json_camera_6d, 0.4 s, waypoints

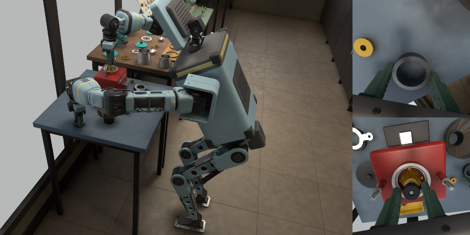R -341 -291 1717, -10 81 58, -15 57 -81, 33. L -494 17 1678, -10 80 59, 51 55 -66, 58. Base. Camera 1837, 9 -80 -59
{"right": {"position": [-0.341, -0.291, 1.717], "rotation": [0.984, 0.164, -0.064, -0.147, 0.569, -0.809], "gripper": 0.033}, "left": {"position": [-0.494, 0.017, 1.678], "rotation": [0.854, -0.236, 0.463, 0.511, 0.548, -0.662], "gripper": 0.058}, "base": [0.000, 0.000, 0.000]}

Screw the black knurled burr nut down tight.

{"right": {"position": [-0.341, -0.291, 1.717], "rotation": [0.830, 0.391, -0.398, -0.550, 0.448, -0.705], "gripper": 0.000}, "left": {"position": [-0.495, 0.017, 1.678], "rotation": [0.854, -0.236, 0.463, 0.511, 0.548, -0.663], "gripper": 0.048}, "base": [0.000, 0.000, 0.000]}
